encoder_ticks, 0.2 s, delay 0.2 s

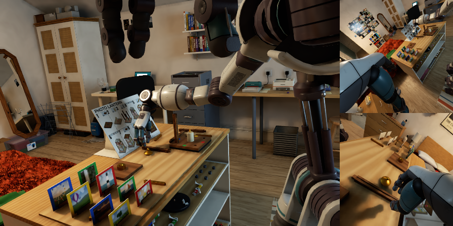R joints 33 47 -6 58 82 -88 -93, 598 -616 55, 0 0 -100, 32 95 0, 32, tips 22 32 153, 34 84 154, 9 84 154. L joints 89 127 -56 135 132 -72 -32, 247 454 572, 0 0 -100, -71 70 0, 119, tips 22 14 152, 30 -130 154, 6 -130 154. Torso joints 559. Base. Camera 202 705 568, 17 -95 -25, -98 -16 -8
2421,2585,1984,2703,2983,1045,995,32,22,32,153,34,84,154,9,84,154,3066,3489,1410,3586,3553,1227,1679,119,22,14,152,30,-130,154,6,-130,154,559,0,0,2048

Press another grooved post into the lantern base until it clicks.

2427,2571,1976,2668,2973,1060,968,32,21,31,153,34,84,154,9,85,154,3066,3489,1410,3585,3553,1227,1680,119,22,14,152,30,-130,154,6,-130,154,559,0,0,2048
